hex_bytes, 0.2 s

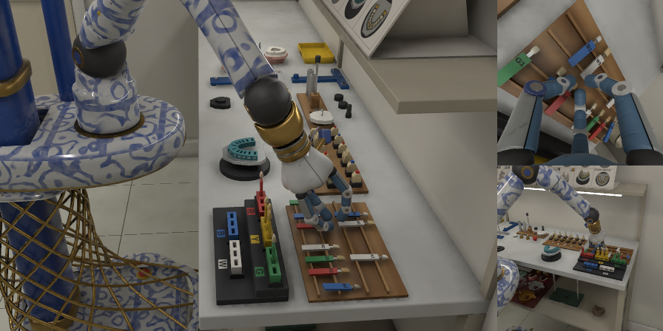R 149 563 756, 47 88 -2, 40 -24 -88, 15, tips 0 -15 146, 14 8 147, -13 7 146. Base. Camera 596, 0 52 86, 100 0 0

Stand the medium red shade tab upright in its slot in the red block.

7E27ED8478117E97F6E60800800800800800800800800800800800800
